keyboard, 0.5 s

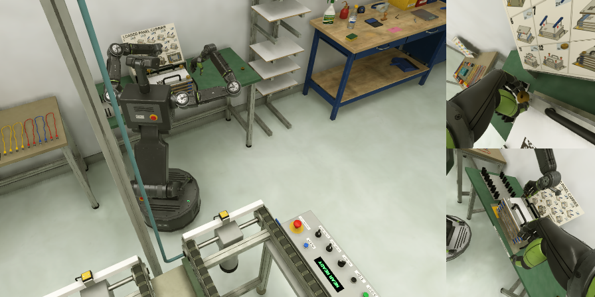R -195 1271 1899, 0 100 2, -87 -1 50, 46, tips 15 16 124, 21 78 125, 4 78 125, -13 78 122, -28 80 109. L -575 1393 2114, 0 100 0, 97 0 -24, 21, tips 15 -27 124, 21 -65 125, 4 -62 126, -13 -58 122, -28 -60 109. Base. Camera 2442, -1 73 68, 100 1 0

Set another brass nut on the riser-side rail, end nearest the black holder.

L> d2 f5 s1 x15
